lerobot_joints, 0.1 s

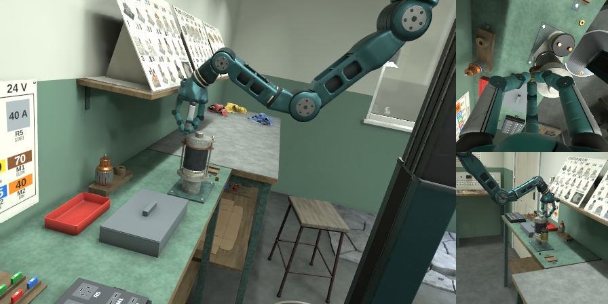R joints -15 32 84 -13 -73 -163, 614 113 213, 7 0 -100, -100 6 -7, 7, tips 0 -11 152, 10 6 152, -10 6 152. Torso joints 813. Base. Camera 274 984 462, 21 -93 -31, -95 -27 18
{"j1.pos": -14.6, "j2.pos": 32.1, "j3.pos": 83.6, "j4.pos": -12.8, "j5.pos": -73.5, "j6.pos": -162.8, "grip.pos": 5, "thumb_x.pos": 0.0, "thumb_y.pos": -11.5, "thumb_z.pos": 151.8, "index_x.pos": 10.2, "index_y.pos": 5.9, "index_z.pos": 151.5, "middle_x.pos": -10.0, "middle_y.pos": 5.8, "middle_z.pos": 151.7, "t1.pos": 812.6, "forward.pos": 0.0, "left.pos": 0.0, "turn_left.pos": 0.0}

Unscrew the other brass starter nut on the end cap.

{"j1.pos": -14.3, "j2.pos": 31.9, "j3.pos": 84.0, "j4.pos": -12.4, "j5.pos": -73.4, "j6.pos": -162.9, "grip.pos": 10, "thumb_x.pos": 0.0, "thumb_y.pos": 10.3, "thumb_z.pos": 138.6, "index_x.pos": -16.3, "index_y.pos": -9.8, "index_z.pos": 131.7, "middle_x.pos": 16.8, "middle_y.pos": -9.1, "middle_z.pos": 131.0, "t1.pos": 812.6, "forward.pos": -0.1, "left.pos": 0.0, "turn_left.pos": 0.0}
